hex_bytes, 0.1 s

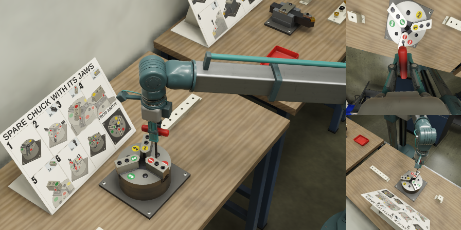R -56 1130 1021, 0 100 0, 30 0 96, 14. Base. Camera 1390, 0 72 70, 100 1 0

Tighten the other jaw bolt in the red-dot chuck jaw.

7FC7F38728008007E0FFF800800800
